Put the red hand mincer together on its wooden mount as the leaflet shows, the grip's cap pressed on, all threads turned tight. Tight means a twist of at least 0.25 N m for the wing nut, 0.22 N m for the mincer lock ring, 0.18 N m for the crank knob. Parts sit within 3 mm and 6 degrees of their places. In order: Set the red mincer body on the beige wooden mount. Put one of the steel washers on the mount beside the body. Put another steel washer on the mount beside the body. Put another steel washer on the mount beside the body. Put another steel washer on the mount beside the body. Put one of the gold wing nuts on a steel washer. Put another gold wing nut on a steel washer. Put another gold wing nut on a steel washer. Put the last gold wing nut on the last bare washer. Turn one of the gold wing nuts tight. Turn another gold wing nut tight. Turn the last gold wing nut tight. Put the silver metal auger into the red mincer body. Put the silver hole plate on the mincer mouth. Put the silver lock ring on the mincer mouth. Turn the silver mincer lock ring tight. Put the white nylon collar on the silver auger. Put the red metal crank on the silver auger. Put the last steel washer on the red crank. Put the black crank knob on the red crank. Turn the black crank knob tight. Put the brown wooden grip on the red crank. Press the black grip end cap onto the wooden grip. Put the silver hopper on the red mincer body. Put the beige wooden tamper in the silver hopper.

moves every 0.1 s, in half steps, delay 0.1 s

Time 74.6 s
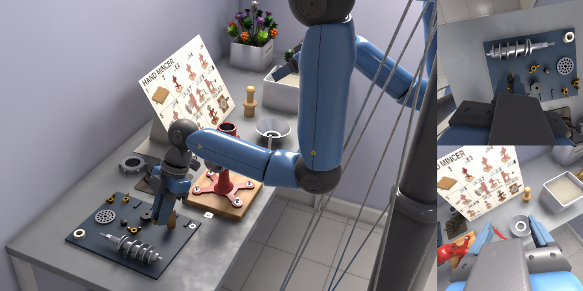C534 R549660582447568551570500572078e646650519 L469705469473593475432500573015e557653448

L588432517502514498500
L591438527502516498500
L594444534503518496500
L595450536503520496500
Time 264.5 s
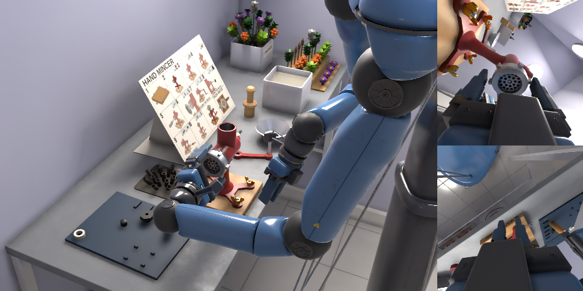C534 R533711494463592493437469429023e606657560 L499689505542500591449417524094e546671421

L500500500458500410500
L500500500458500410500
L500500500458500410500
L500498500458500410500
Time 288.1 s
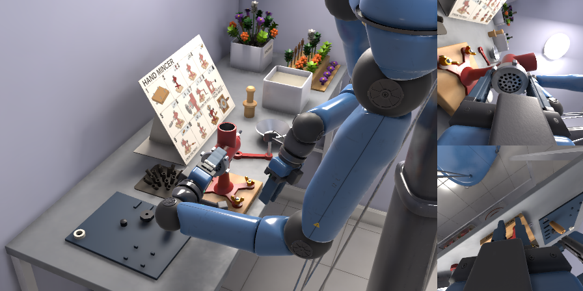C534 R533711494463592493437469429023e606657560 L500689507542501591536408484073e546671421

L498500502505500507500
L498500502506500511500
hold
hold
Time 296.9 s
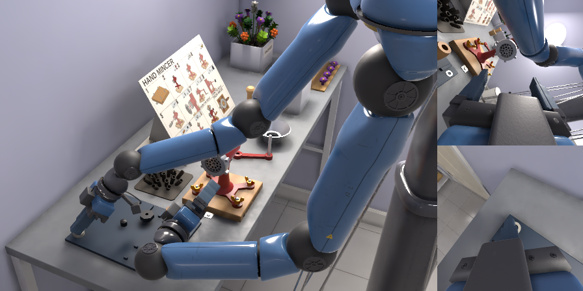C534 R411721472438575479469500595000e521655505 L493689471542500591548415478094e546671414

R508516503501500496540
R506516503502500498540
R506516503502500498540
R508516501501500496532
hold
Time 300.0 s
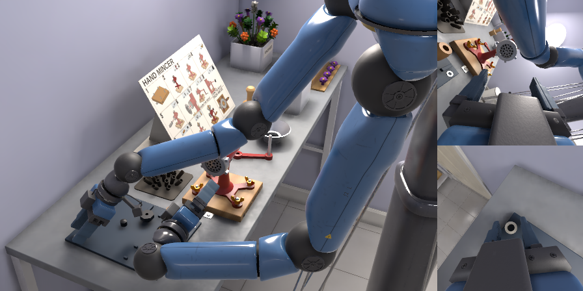C534 R412722469439577480469500595044e522656504 L493689471542500591548415478094e546671414

R502504500
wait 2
R500498500500500500460
R500500500500500500460
R500500500500500500460
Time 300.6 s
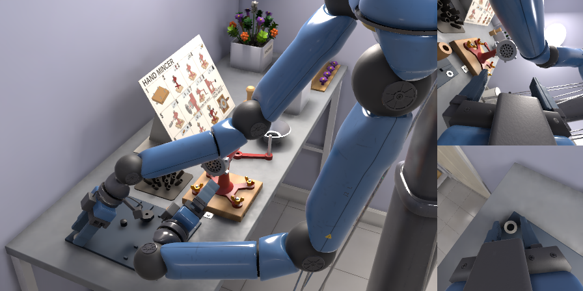C534 R412723469439577480469500595044e521655504 L493689471542500591548415478094e546671414

hold
hold
hold
hold
hold
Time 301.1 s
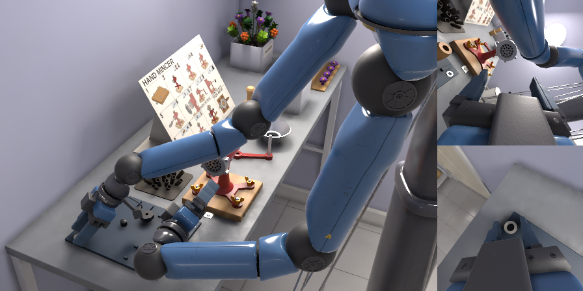C534 R412723469439577480469500595037e521655504 L493689471542500591548415478094e546671414

R500500500500500500470
hold
hold
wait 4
R500486500 L512500500
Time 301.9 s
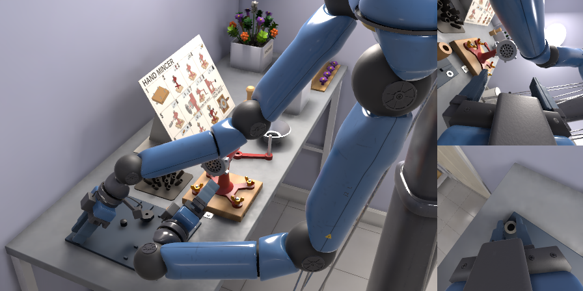C534 R412723469439577480469500595027e521655504 L493689471542500591548415478094e546671414

R502468500 L529500499
R502444500498500500500 L545498497
R504424501496502501500 L553498497
R506404501492506501500 L545500497
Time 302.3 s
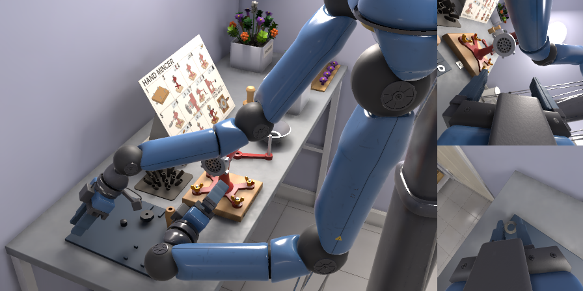C534 R412712469438576479469501595027e524658505 L502689471542500591548415478094e556673413

R512396502488510500500 L529500497
R517390505484512501500 L512500498
R527392511482512501500
R536394514480512499500
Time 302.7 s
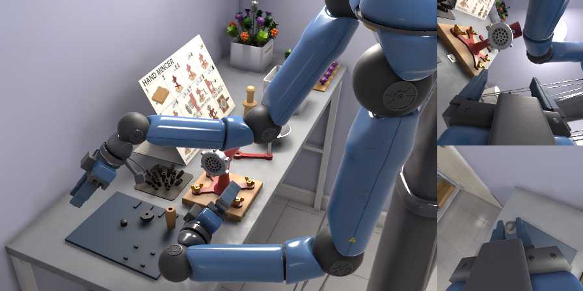C534 R417688471436573476477512597027e529661507 L505689471542500591548415478094e559673413

R546398518480512499500
R555402523480510501500
R562408527480510501500
R570416532480510501500
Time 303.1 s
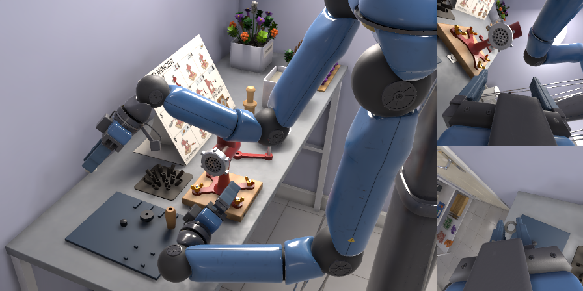C534 R427669475434569471484525595027e533664510 L505689471542500591548415478094e559673413

R573422537478508500500
R576432543474508500500
R572448555467508501500
R541482570461512504500
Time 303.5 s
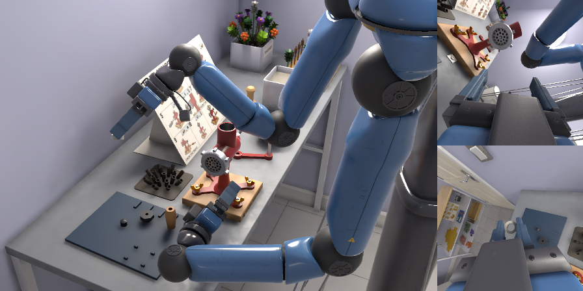C534 R443652484432563463490542590027e541667514 L505689471542500591547415478094e559673413

R505516578456516507500
R482536570461516506500
R473540554473514504500
R476530535486510502500
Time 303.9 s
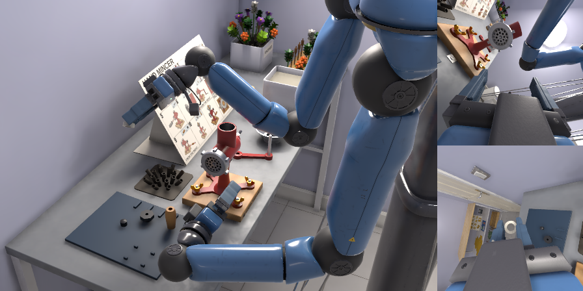C534 R444656499425548454497567575027e554671521 L506689471542500591548415478094e559673413

R485520520492506501500
R494510509496504501500
hold
hold
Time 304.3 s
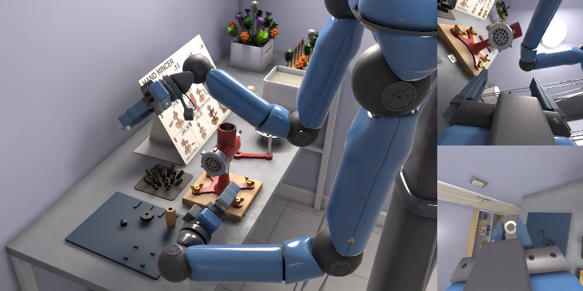C534 R441660503423544455499571571027e557672522 L505689471542500591548415478094e559673413

hold
hold
hold
R498498500
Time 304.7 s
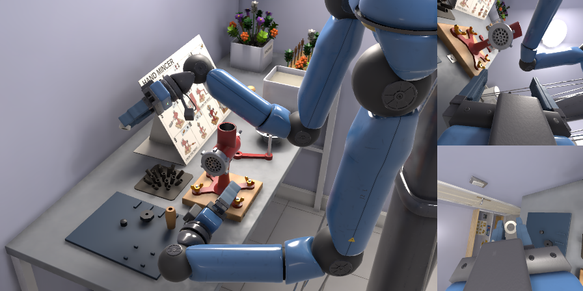C534 R441660503423544455499571571027e557672522 L505689471542500591548415478094e559673413

R498498498
hold
hold
hold
B497499496
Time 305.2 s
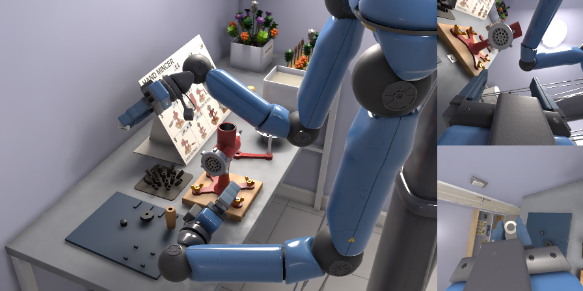C534 R441659503423544455499571571027e556672522 L505689471542500591548415478094e559673413

B486497485
B472496470
B458495455
B449494445
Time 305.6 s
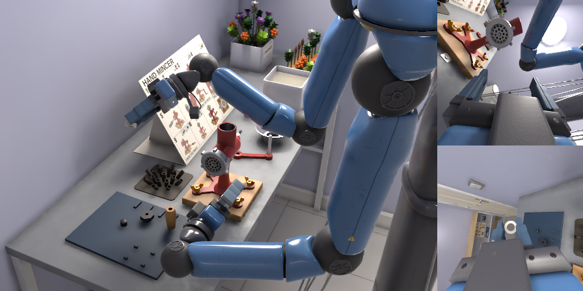C534 R447661510421545458503571571027e565672524 L510690475546499589546414476094e563673415

B443493439
B442494438
B446495441
L495500495500500500500 B454495449
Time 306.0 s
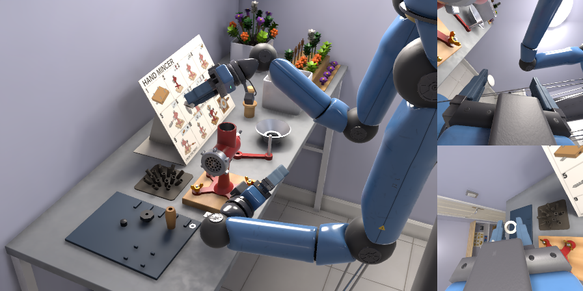C534 R490659538414544475517571568027e609672528 L544689491563500578541415467094e583673422

B465496460
B477497474
B491499489
hold
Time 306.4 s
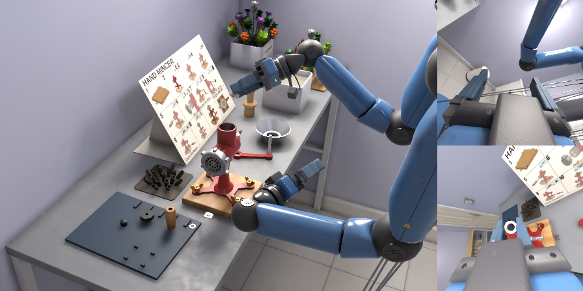C534 R512659548412544485524571567027e625672526 L561688495571500571538415463094e590673423

L489504502
hold
hold
hold
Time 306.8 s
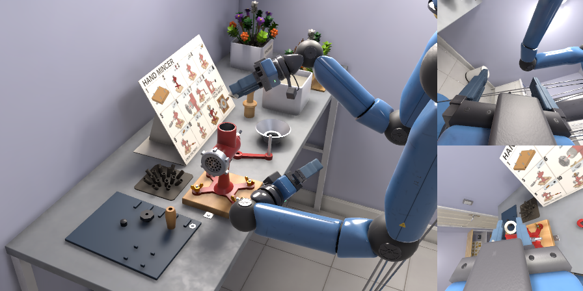C534 R509660549412545485524571566027e625672526 L558689496571500570537415463094e590673423

hold
hold
hold
hold
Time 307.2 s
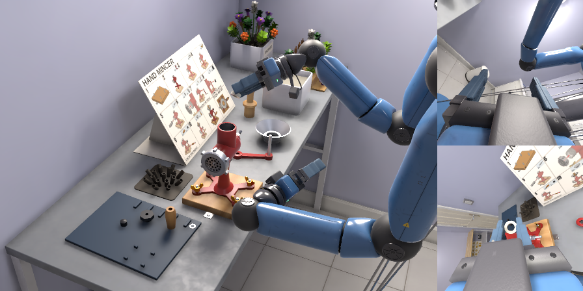C534 R511659548412544485524571567027e625672526 L560689496571500570537415463094e590673423

R502512502494498501500
R508522503483498505500
R515542507468496511500
R521560510457494513500
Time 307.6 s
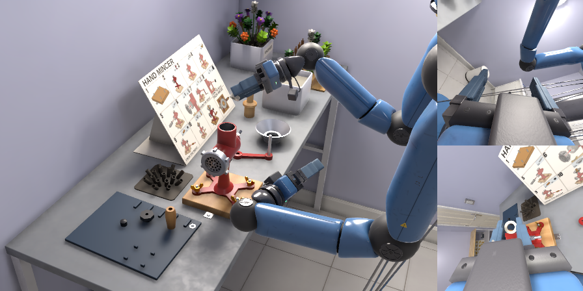C534 R511663549411540479521577560027e629672525 L560689496571500570537415463094e590673423

R522574514449492516500
R522578514442492517500
R522574516445492515500
R518566513451494514500
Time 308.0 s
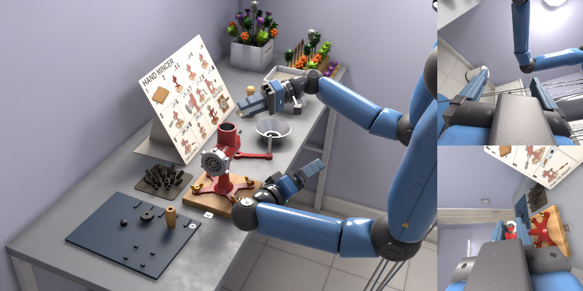C534 R517680552409518462508596525027e633673525 L560689496571500570537415463094e590673423

R509546497462496512500
R501528482476498508500
R497514479489498502500
R496504485
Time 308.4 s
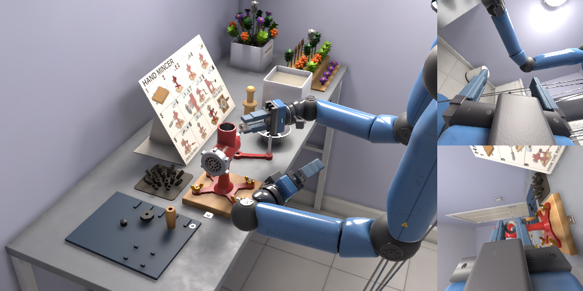C534 R518689551410500457500600501027e632673526 L560689496571500570537415463094e590673423

hold
hold
hold
hold
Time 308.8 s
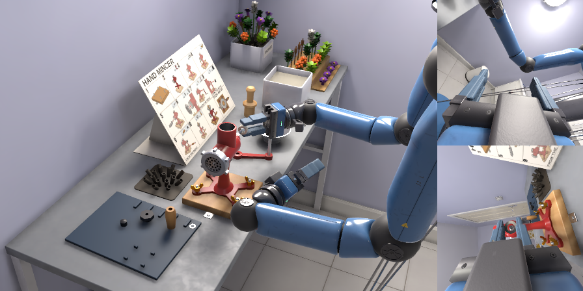C534 R518689549410501457501600500027e632673526 L560689496571500570537415463094e590673423

hold
hold
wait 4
R497500491497500495500
R495498483495500491500
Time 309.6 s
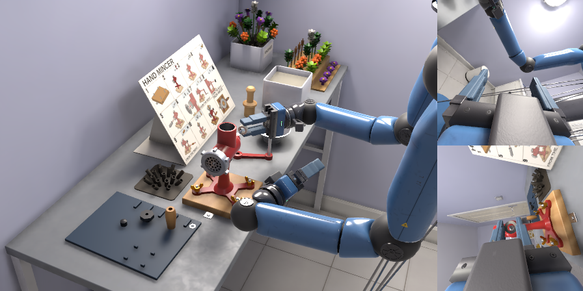C534 R517689549410501457502600499027e632673525 L560689496571500570537415463094e590673423

R493498479494500489500
R492498476494500489500
R491500478495500493500
R492498485498500498500
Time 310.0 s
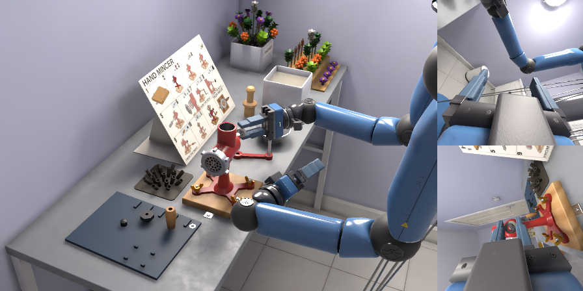C534 R516689544410506457509599495027e633673524 L560689496571500570537415463094e590673423

R493500491
R493500495
R495500495
R497500493
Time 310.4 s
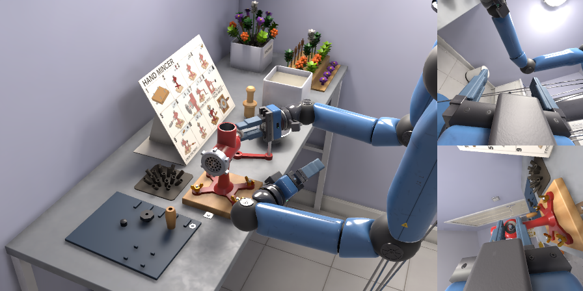C534 R514689542410506457509599495027e633673524 L560689496571500570537415463094e590673423

R499500494
R499498494
hold
hold
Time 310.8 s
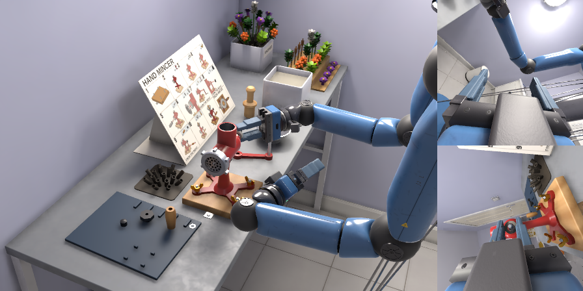C534 R514689541410506457509599495027e633673524 L560689496571500570537415463094e590673423

hold
R496500489
R493500481
R493500481
R494500485
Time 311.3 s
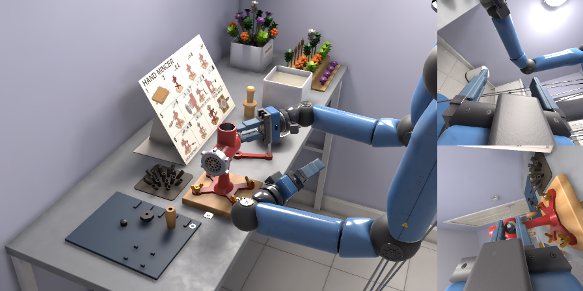C534 R513689539410506457509599495027e633673523 L560689496571500570537415463094e590673423

R497498491
R499498496
hold
hold
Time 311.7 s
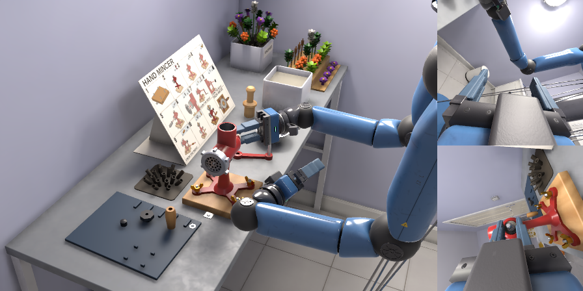C534 R512689538410506457509599495027e633673523 L560689496571500570537415463094e590673423

R499498496500500500515
hold
hold
hold
hold
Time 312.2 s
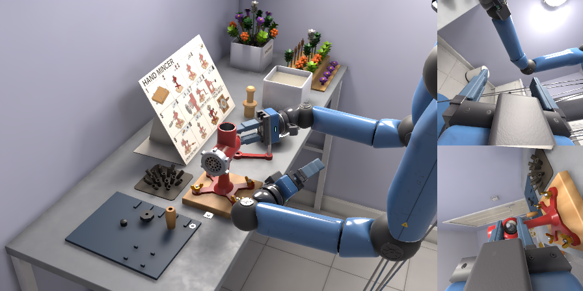C534 R512689537410507457510599495038e633673523 L560689496571500570537415463094e590673423

hold
hold
hold
hold
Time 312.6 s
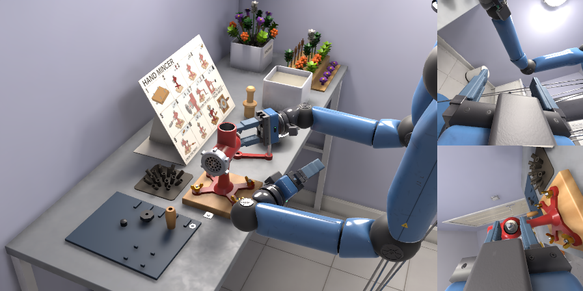C534 R512689537410507457509599495042e633673523 L560689496571500570537415463094e590673423

R506500513
R513500529
R522500550
R528502565499502496503
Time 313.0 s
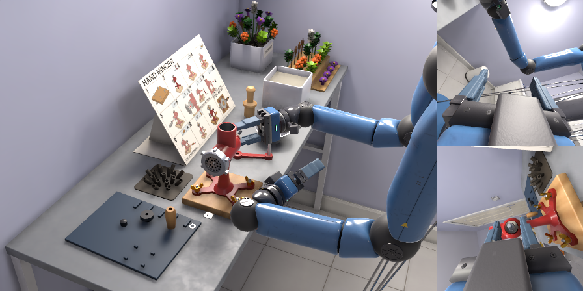C534 R514689541410506457509599495042e633673524 L560689496571500570537415463094e590673423

R522510561493516483500
R511518544487530469500
R503524529484538463500
R501524520482542461500
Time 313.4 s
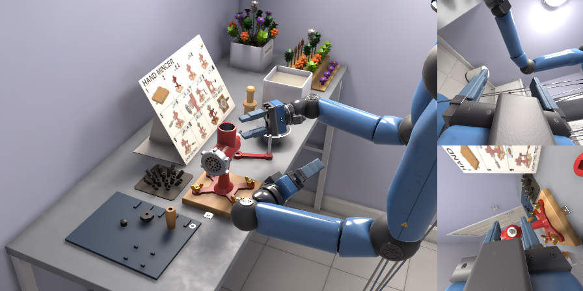C534 R518691553407516467521597488045e635673523 L560689496571500570537415463094e590673423

R501526516480542460500
R501526518480542460500
R501526520481542458500
R503526519481542458500
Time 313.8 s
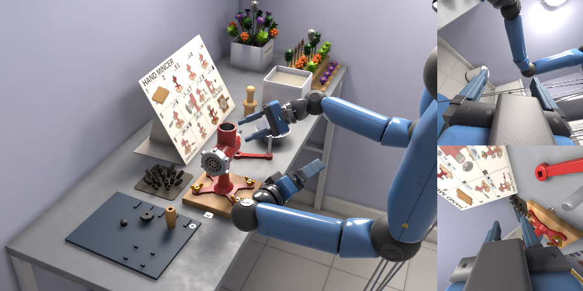C534 R518698557411545495544582462045e638673520 L560689496571500570537415463094e590673423

R505526519481544458500
R507526517483544459500
R507524517483544459500
R510526516481544458500
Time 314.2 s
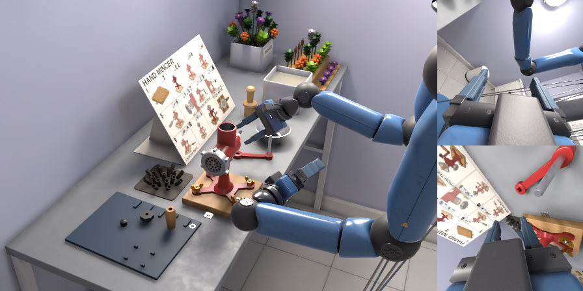C534 R519704561431571513549559436045e631673523 L560689496571500570537415463094e590673423

R510524514481542458500
R510524512481542458500
R510522512481542458500
R511520510481542458500
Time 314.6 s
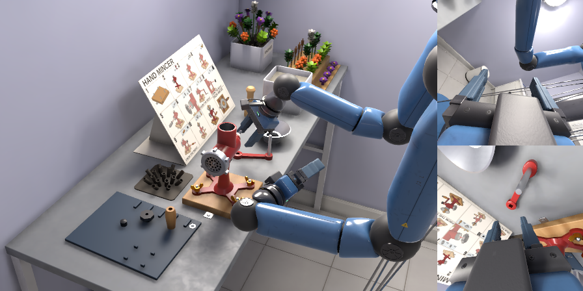C534 R521709564462591518539534414045e615669528 L560689496571500570537415463094e590673423

R511518508481542458500
R511518506481540458500
R511518506482538461500
R509514506484536465500
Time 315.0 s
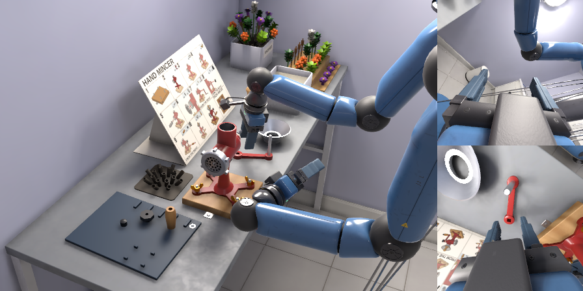C534 R523713566493599512520513403045e602664532 L560689496571500570537415463094e590673423

R508508503487530471500
R506506503491522478500
R504504501494512487500
R502502500497506493500
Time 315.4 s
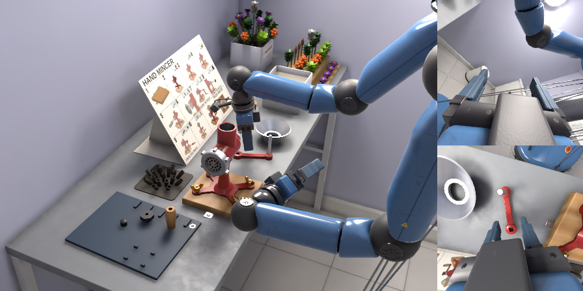C534 R525716567519598500497501400045e588654539 L560689496571500570537415463094e590673423

hold
hold
hold
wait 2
R502510500
